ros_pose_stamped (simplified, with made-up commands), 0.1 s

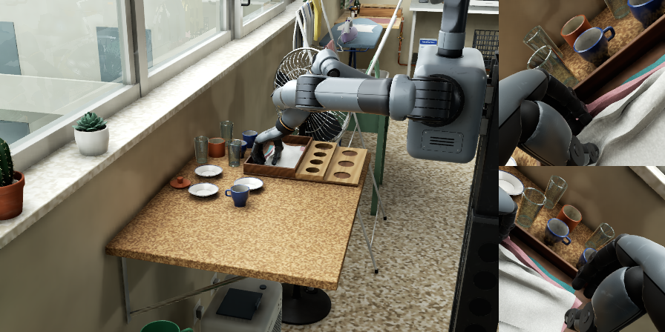R 527 -344 139, -1 3 -100, 100 7 -1, 23, tips 17 27 123, 25 67 125, 6 67 125, -14 67 121. L 575 -178 33, 0 -3 -100, -100 4 0, 22, tips 16 -27 124, 25 -65 125, 6 -65 125, -14 -66 121. Base. Camera 91 1618 794, 27 -88 -39, -96 -29 0
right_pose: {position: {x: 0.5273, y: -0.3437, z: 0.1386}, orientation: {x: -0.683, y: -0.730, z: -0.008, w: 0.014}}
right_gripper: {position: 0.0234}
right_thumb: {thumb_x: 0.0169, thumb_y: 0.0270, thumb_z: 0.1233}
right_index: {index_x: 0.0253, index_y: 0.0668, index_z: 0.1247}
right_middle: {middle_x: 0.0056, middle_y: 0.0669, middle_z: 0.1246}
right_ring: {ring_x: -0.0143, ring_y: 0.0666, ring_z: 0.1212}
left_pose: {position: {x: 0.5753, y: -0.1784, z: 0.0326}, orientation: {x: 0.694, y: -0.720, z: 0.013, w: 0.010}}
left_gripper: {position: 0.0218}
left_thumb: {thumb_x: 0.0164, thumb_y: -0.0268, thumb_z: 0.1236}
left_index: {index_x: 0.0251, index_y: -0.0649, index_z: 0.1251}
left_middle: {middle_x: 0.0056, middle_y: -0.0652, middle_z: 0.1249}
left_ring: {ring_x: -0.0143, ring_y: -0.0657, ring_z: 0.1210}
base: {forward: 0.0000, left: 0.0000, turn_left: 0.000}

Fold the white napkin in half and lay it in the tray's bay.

right_pose: {position: {x: 0.5272, y: -0.3436, z: 0.1386}, orientation: {x: -0.683, y: -0.730, z: -0.008, w: 0.014}}
right_gripper: {position: 0.0238}
right_thumb: {thumb_x: 0.0170, thumb_y: 0.0268, thumb_z: 0.1237}
right_index: {index_x: 0.0249, index_y: 0.0669, index_z: 0.1247}
right_middle: {middle_x: 0.0056, middle_y: 0.0671, middle_z: 0.1247}
right_ring: {ring_x: -0.0142, ring_y: 0.0665, ring_z: 0.1212}
left_pose: {position: {x: 0.5753, y: -0.1786, z: 0.0307}, orientation: {x: 0.694, y: -0.720, z: 0.013, w: 0.011}}
left_gripper: {position: 0.0139}
left_thumb: {thumb_x: 0.0169, thumb_y: -0.0313, thumb_z: 0.1235}
left_index: {index_x: 0.0241, index_y: -0.0590, index_z: 0.1250}
left_middle: {middle_x: 0.0056, middle_y: -0.0598, middle_z: 0.1249}
left_ring: {ring_x: -0.0143, ring_y: -0.0608, ring_z: 0.1210}
